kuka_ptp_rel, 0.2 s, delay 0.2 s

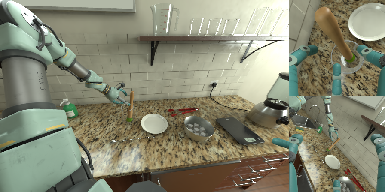R joints 53 33 0 122 -91 92 -127, 381 -112 403, 2 100 -7, 100 -2 1, 142, tips 0 -82 147, 71 41 147, -71 41 147. L joints -13 139 -38 111 -126 -21 -11, 446 518 184, 62 -12 -77, -15 -99 4, 65, tips 0 54 147, 45 -26 147, -13 -8 147. Torso joints 407. Camera 96 58 556, 67 54 -51, 62 -78 0

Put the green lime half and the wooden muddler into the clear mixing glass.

R: PTP_REL {A1 -0.01, A2 -0.02, A3 -0.05, A4 -0.07, A5 -0.02, A6 0.00, A7 -0.08}
L: PTP_REL {A1 3.39, A2 2.51, A3 -4.43, A4 1.02, A5 -1.30, A6 -3.93, A7 2.04}
L: GRIP(65.9)
